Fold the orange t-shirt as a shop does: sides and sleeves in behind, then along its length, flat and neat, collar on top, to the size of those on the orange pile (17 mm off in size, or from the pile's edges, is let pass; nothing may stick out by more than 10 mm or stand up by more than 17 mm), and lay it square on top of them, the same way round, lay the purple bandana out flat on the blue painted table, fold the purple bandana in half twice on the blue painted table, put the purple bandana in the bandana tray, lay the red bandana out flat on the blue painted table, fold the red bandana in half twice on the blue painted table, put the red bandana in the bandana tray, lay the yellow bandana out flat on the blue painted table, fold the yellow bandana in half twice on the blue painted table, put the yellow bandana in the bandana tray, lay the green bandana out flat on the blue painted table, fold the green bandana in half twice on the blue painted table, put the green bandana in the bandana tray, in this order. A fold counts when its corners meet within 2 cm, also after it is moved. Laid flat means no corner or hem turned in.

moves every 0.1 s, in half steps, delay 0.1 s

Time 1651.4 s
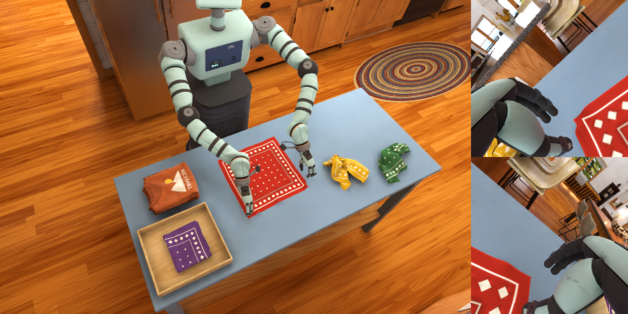C556 R513807392503599488518488402050t513508605i518570605m504570605e449748465 L578802433506599491442511581030t513482605i518439606m504439605e577734524

R497488525513514504500
R499490520510510503500
R498492514506506501500
R497494508502504502500
hold
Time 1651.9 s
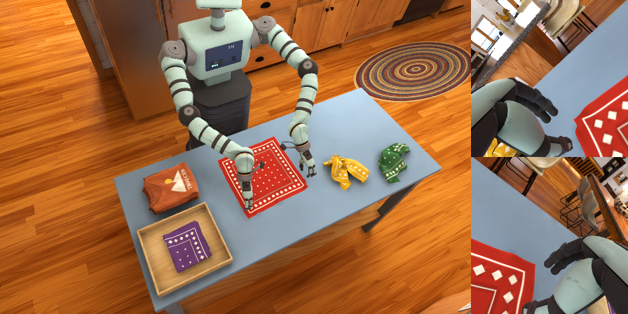C556 R513805397500600498507498400050t513508605i518570605m504570605e450747465 L578802433506599491442511581030t513482605i518439606m504439605e577734524

hold
R500500502500498500500t500504500i500497500m500497500 L496500500502498502500t500501500i500498500m500498500
R500502502i500498500m500499500 L494504499502494502500t500505500i500495500m500495500
R500504500t500510499i500494500m500497500 L491508495504492501500
R500506500500498500500t500501500i500499500m500499500 L487512494504490503500
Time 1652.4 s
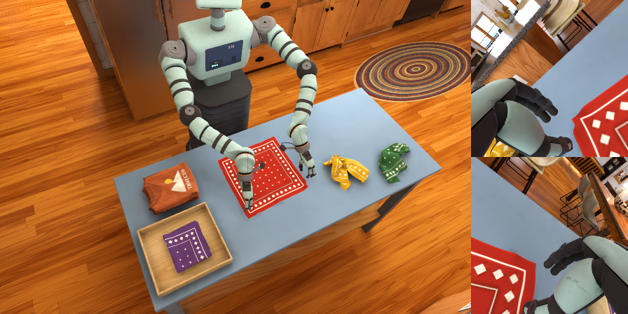C556 R513806397500600499507499400046t513510605i518569605m504569605e451747465 L578803432505600492440510580033t513483605i518438606m504438605e576735524

R500510498500496498500t500508500i500495500m500497500 L485516492504488503500
R502512498500496498500t500498500i500499500 L485518492504486503500
R502512500 L485520492504488503500
R500512500500498500500i500501500 L487520494504488503500
R498512500 L489518495504492503500
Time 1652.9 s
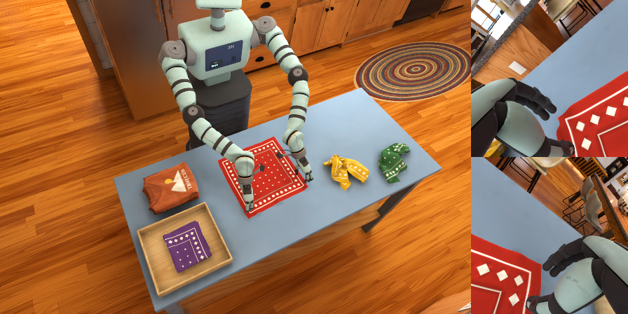C556 R514809396501600499509499400038t513515604i518565605m504566605e455749467 L574808429502600498432503573040t513487605i518434606m504434605e566740518

R500510502500498500500 L494516499502494502500
R499510504 L496514502
R499510506 L497510506
R497510504 L499510508
R497508506 L499510506
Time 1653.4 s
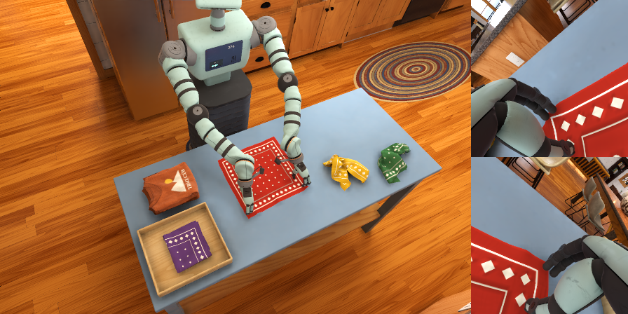C556 R514814395500600500511500401040t513513604i518566605m504566605e459750469 L573814428500600500428500569040t513487605i518434606m504434605e556746516

R499506506 L499506506
R497504504 L499502506
hold
hold
hold
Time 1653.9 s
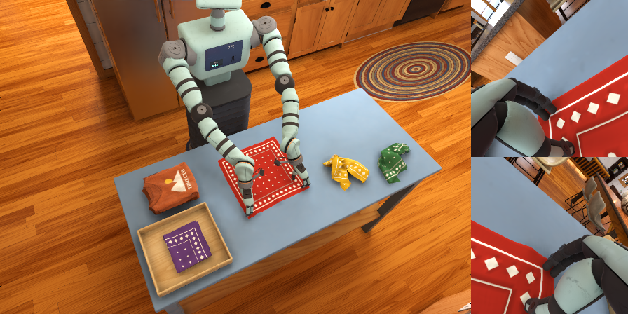C556 R514816395500600499511499401040t513513604i518565605m504566605e462751471 L573816428501600500428501569040t513487605i518434606m504434605e553748515

hold
hold
L499494508
hold
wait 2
L499498506
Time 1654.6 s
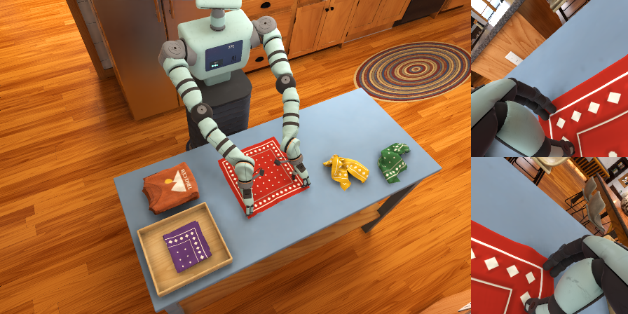C556 R514816395500600499511499401040t513513604i518565605m504566605e462751471 L573816428501600500428501569040t513487605i518434606m504434605e554748516

hold
R497498506 L499500506
Rm499500501 L499502506
Ri501501500
hold
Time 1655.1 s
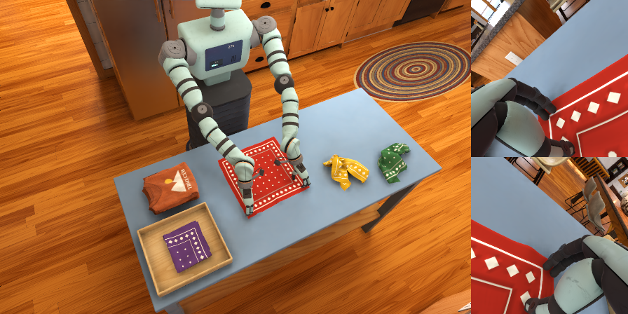C556 R514816395500600499511499401040t513513604i518566605m503566605e463751472 L573816428501600500428501569040t513487605i518434606m504434605e553748516

R497500504
Ri499500500 Li500500499
R497500506m500501500
Lt499500499
Lm499500500
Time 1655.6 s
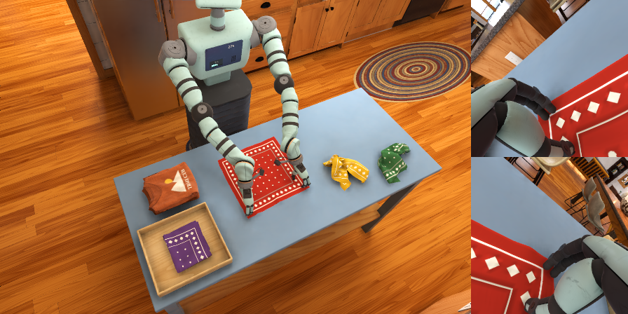C556 R514816395500600499511499401041t513513604i518566605m503566605e463751472 L573816428501600500428501569040t513487605i518435605m504434605e552748515

Li500500501
Rm501500501
Ri501499500
hold
Rt500502500i500499500m500499500 Lt501498501i500502500m501500500
Rt500506500i500496500m500498500 Lt501494500i500504499m501502500
Rt500510499i499494499m500496499 Lt501489499i500507499m501503499
Rt500511498i500493499m500496499 L499500508t501489499i500507499m500504500
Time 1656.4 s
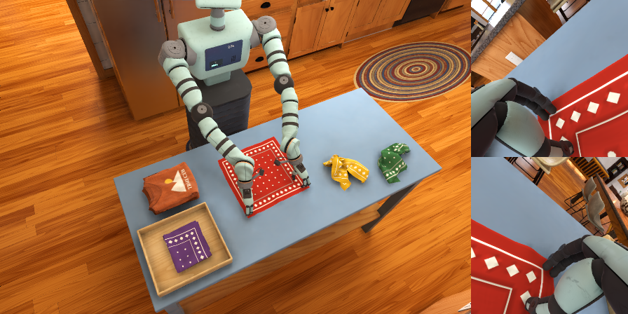C556 R514816395500600499511499401037t513515604i518564605m504565605e463751472 L573816428501600499428501569037t513485604i518437605m504435605e552748515

Rt501510498i500494499m500495499 Lt501490498i500506499m500504499
Rt501508499i500495500m500496500 Lt500493499i500505499m500504500
Ri500496500 L499500506t500495499i500505500m500504500
Rt500504500i500496500m500497500 Lt500496500i500504500
Rt500504500i500496500m500496500 Lt500496500i500503500m500503500
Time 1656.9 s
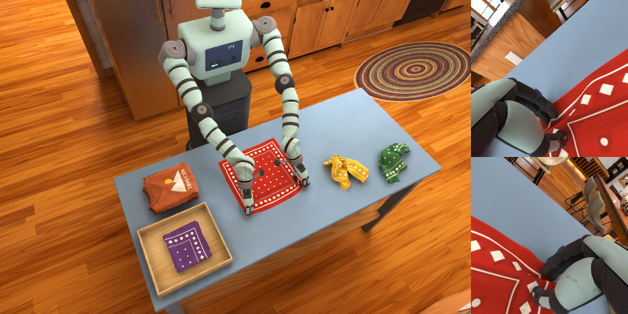C556 R514816395500600499511499401018t514527603i518557605m504559604e463751472 L573817428501600500428501569018t513473603i518445604m504441604e553748516

Ri500495499 Lt500496500i500504500m500504500
R497500506t500504499m500496500 L499500506
Rt500504499i500496499m500497500 Lt500497499i500504499m500504500
Rm500497500 Lt500497499i500504499m500503500
Ri500497500 Lt500497499m500503500
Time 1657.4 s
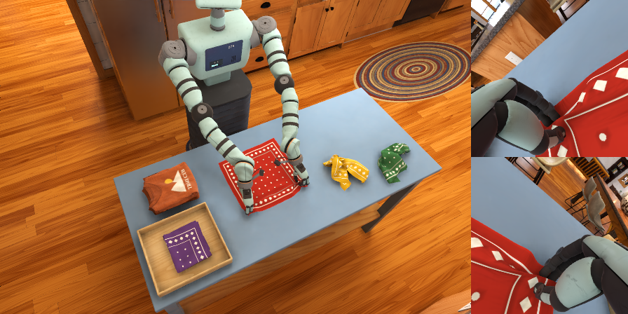C556 R514817395500600499511499401008t514532602i518551604m504554604e463751472 L573817428501600500428501569008t514469602i518450604m504446604e553748516

Rt500502500
Ri500498500m500499500 L499502508t500498500i500501500
Rt500502500i500498500m500498500 Lt500498500i500501500m500501500
Rt500502499 Li500502500
R499500506t500503499i500497499 L499500506t500498500m500501501
Rm500498500
L499502506t500497499m500502500
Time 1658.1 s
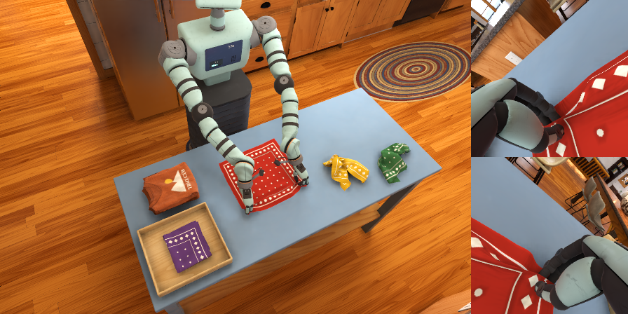C556 R514817395500600499511499401003t514534602i518549604m504551604e464751472 L573817428501600500428501569003t514466602i518453603m504449604e552749516

Ri500498500 Li500503500
Lt500496499
Lm500501500
R497500504t500503499m500499500
Rt500504499i500497499 L497502508t500495499i500503499m500502500
hold
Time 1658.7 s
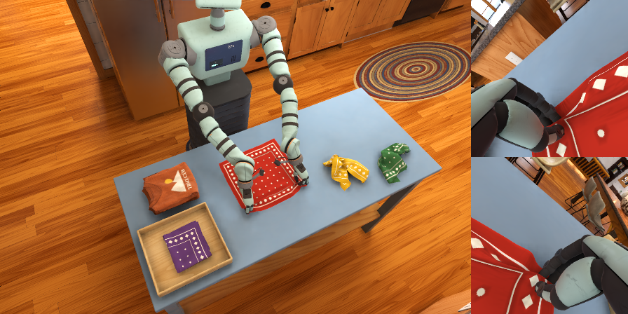C556 R514817395500600499511499401002t513534602i518548604m504550604e464751473 L573817428501600499428501569002t513466603i518453604m504451604e552749515

L499500506i500504499
Rm500499500
L499502506t500495498m500502499
Li499505498m500503499
R497498504
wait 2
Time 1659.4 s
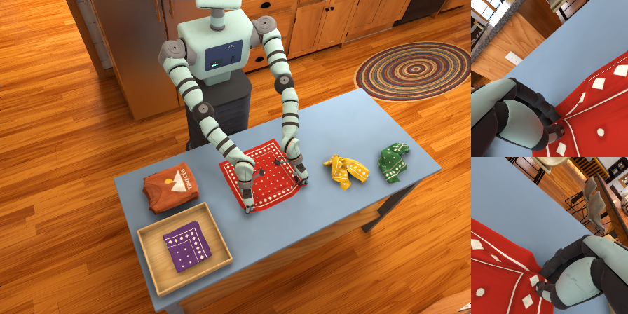C556 R514817395500600499511499401002t513534602i518548604m504549604e464751472 L573817428501600499428501569001t513466603i518453604m504452604e553748516

hold
R497496506t501509497i499494498m500497499 L499498508t501489496i500508497m500504499
R495492509t501511496i499493498 L499494508t501487495i500509496m500504498
R495484511498500500500t501511496i499493498m500496499 L497488510
R493478511 L496480513498500498500t501487495i499510497m500504499
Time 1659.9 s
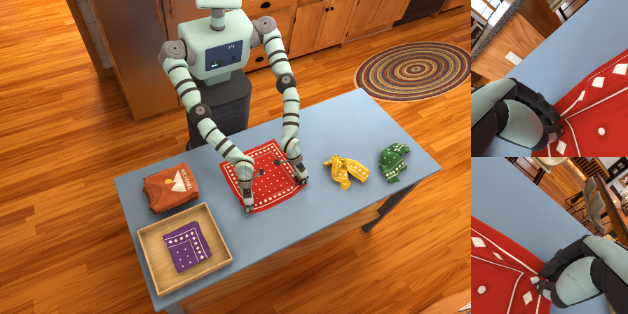C556 R514816396500600499511499401000t513536602i518547604m504548604e461751471 L572816428501600500428501569000t514465603i518454604m504453604e555748516

R492474515496500499500t501511496i500492497m500496499 L494474515
R492470517i500491497 L494470517498500496500i499510496
R492472517496500500500 L492472517498500496500t501486494i499511495m500504498
R492474517496500500500t502512495m500496498 L492474517498502498500t501485494
R492474517496500499500i499491496 L492474517496502499500
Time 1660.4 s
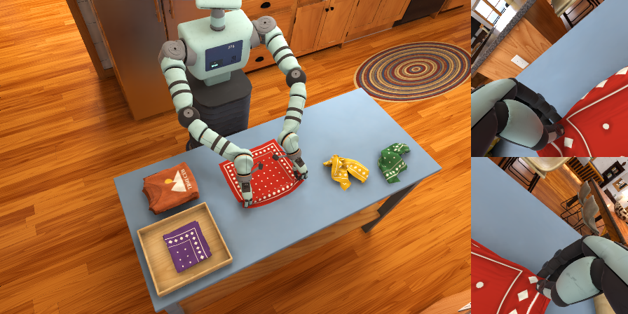C556 R513810399500600495511495401000t513536602i518546604m504547604e450750465 L571810431503600497428504570000t514466603i518454605m503454604e565742518

R492474517496498499500 L492474519496502497500
R491474521494496499500m500496499 L491472521496504497500
R489472524494496499500 L489472524496506497500
R489472526492494499500 L487472526495506495500
R489474526492494499500i498490496 L487474526495504495500e517476510
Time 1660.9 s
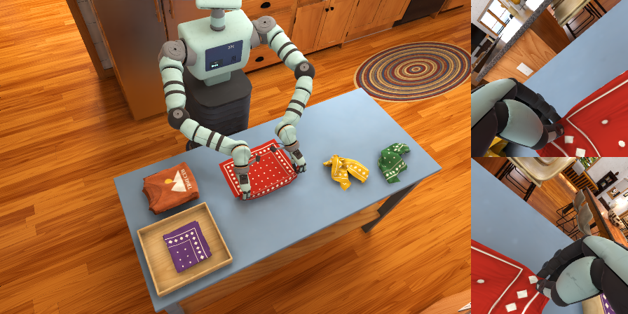C556 R510803403502599489513489401000t513537602i518546604m503546604e440749462 L569803436507599492431510572000t513465603i517453605m503454604e574735522

R489476526492494499500 L487476526493504493500
R489480526492494499500i499490496e473492495 L487480526493506493500
R489484526492492499500t502513495 L487484526493508495500
R489484526492490499500 L489484526493508495500
R487486528492490497500m501496498 L487486528493508495500
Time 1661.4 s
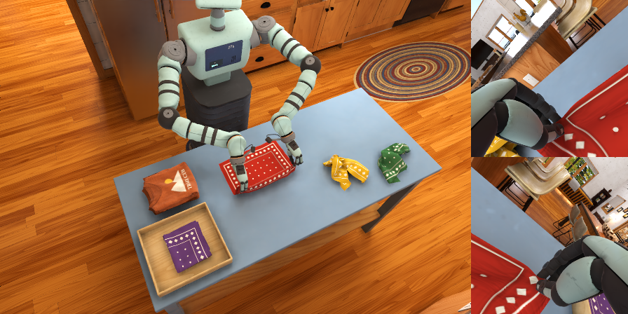C556 R508798410504598481520480404000t513537603i518546604m503546604e430747461 L565798442512598485437520575000t513465603i517453605m503454604e580730526

R487488528492490497500 L485486528493510495500
R487488528490490497500i499489496 L485488528493510493500
R487490528490490497500 L487490528493510493500
R487492528490488497500 L487494528491510495500
R489494528490488497500t502514494m500495498 L487496528491510495500e511498511
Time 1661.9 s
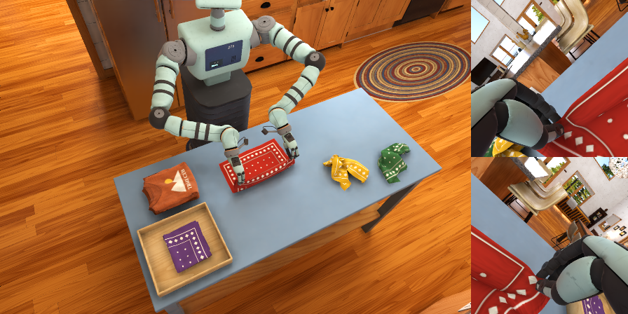C556 R505795416508596473528472408000t513537603i519546605m504546604e421748461 L562796449516596477444528578000t513465603i517453605m503454604e585728530

R489498526492490497500 L487498526491510495500
R487500528492490497500e476500503 L487500526493510495500
R485502528492490497500 L487502528493510495500
R487504528491488495500 L485504528491510495500
R489506526491488495500 L487506528491510495500
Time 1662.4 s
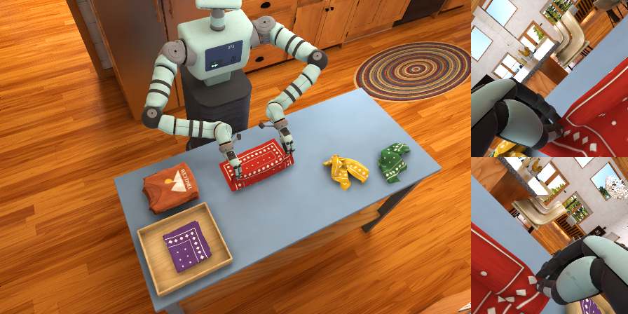C556 R501796423515592465537462415000t513537603i519546605m504546604e413748462 L558796456518593467455537581000t513465603i517453605m503454604e588728534

R489510526494490497500 L489508528492510497500
R489510526494490497500 L489510526492510497500
R489508524492490497500 L489510524493510495500
R489510522491490495500 L489510522494508497500e503510506
R491512521493490495500 L491512521492510497500e503512506
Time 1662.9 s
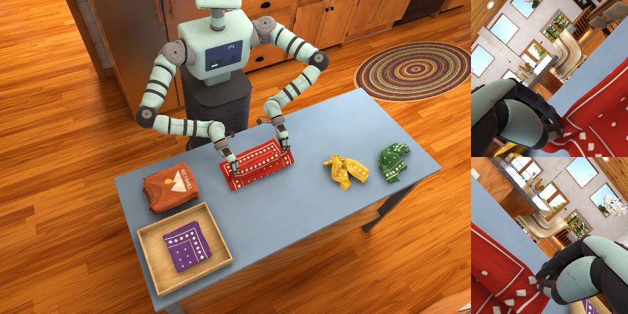C556 R498799430522589460544454423000t513537603i519546605m504546604e406751465 L555799462518589459464545582000t513465603i517453605m503454604e591733538

R491516523493488495500 L489516524492510497500e505518509
R489518522493488495500 L491518523492510497500e505520509
R490516519493490495500m500495498 L491518521492510497500
R492516517494492497500 L492516517494508499500
R494510513496494497500 L494510513496506499500
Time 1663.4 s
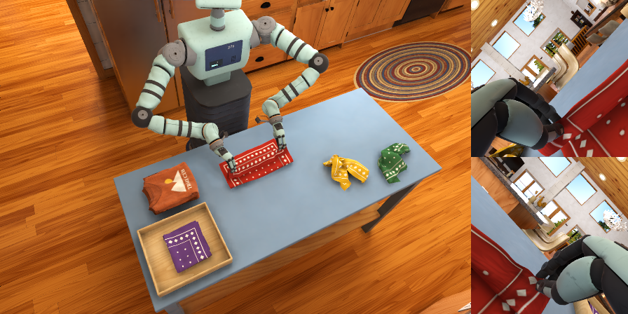C556 R496804435531585457549447430000t513537603i519545605m504546605e400755468 L552804468516585450473552581000t513465603i517453605m503454604e593737540

R497506510498496498500 L497506508496504499500
R499502506i498490496 L499502506
L499498504500502500500
hold
hold
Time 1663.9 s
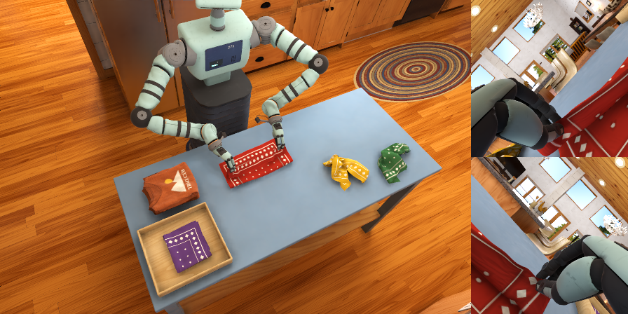C556 R495805436532584457550446432000t513536603i518545605m504545605e399756469 L552805469515584448476554581000t513465603i517453605m503454604e593740541

Ri499489495 L500498502
hold
R500496500
hold
hold
R500498502
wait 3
L498498502
R499498504 L499498504
R497500506498500498500 L497500506498498500500
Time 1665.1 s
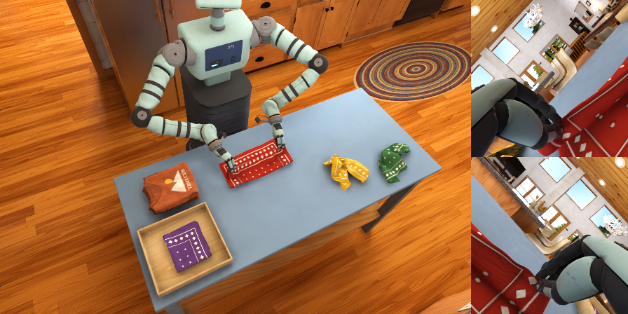C556 R496805436532584457550446432000t513536603i519545605m504545605e399756469 L552806469515584448476554581000t513465603i517453605m503454604e593740541

R495502509 L495502509
R493504511 L493504511
R493504511498502500500e500502502 L493504511498498498500
R493506511 L492504513
R492506513498500498500 L492506515
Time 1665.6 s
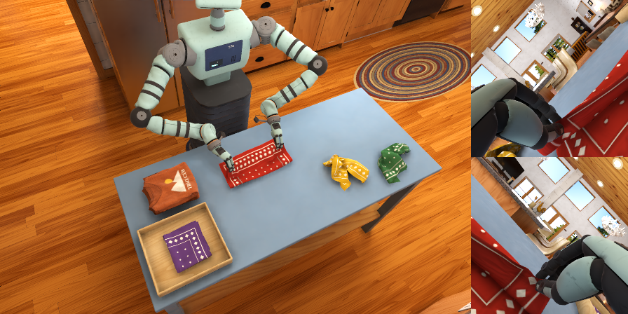C556 R494807438533583455549445433000t513536603i519545605m504545605e398758470 L550807471516583447475555580000t513465603i517453605m503454604e593743542

R492506515498502498500 L492506513498498500500
R492506513 L492506513
R494506513 L494506513498498498500
R493504511498500498500 L494506513e496512497
R493504511498502498500 L493504511e496508497
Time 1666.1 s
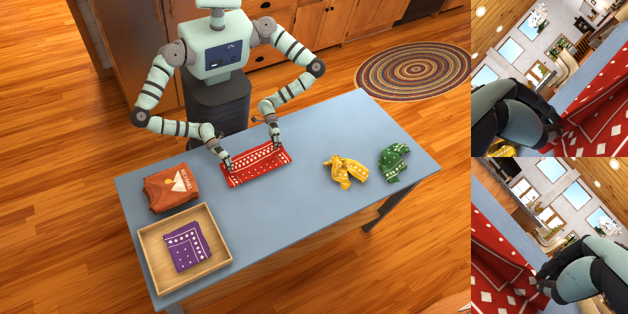C556 R492809441533583454548444433000t513536603i519545605m504545605e396760472 L548809474518583446474556578000t513465603i517453605m503454604e592747543

R493504509 L495502509498498500500e496508499
R497500506 L497500506e496506500
R499500504 L499500506
L499500504
hold
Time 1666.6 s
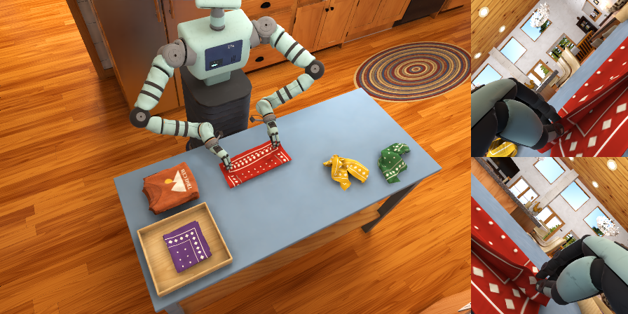C556 R491811443533582453547443433000t513536603i519545605m504545605e396762474 L547810476518582446473557577000t513465603i517453605m503454604e591749543

hold
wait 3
L500498500
L502498498
hold
hold
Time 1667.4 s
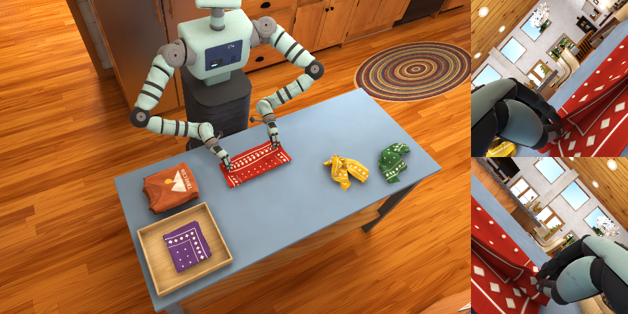C556 R491811443533582453547443433000t513536603i519545605m504545605e396762474 L547811475518582446473557577000t513465603i517453605m503454604e591749543

hold
R500492500
R504486498
R507478493502500502500
R508474487504500503500
R510470485506500503500
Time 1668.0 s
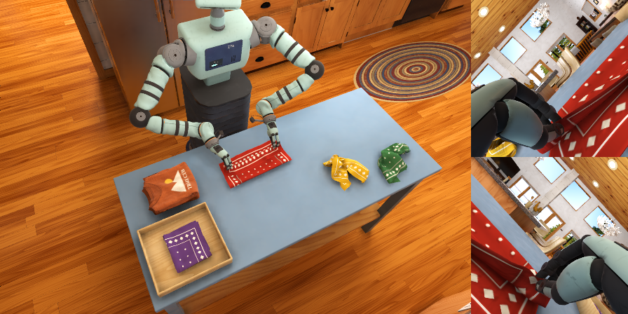C556 R492808441533582454547443433000t513536603i519545605m504545605e396760473 L547811475518582446473557577000t513465603i517453605m503454604e591749543

R514468482506500503500e514470480
R514472482507500505500
R512476482504502503500
R512478480504502503500
R513484478504502503500
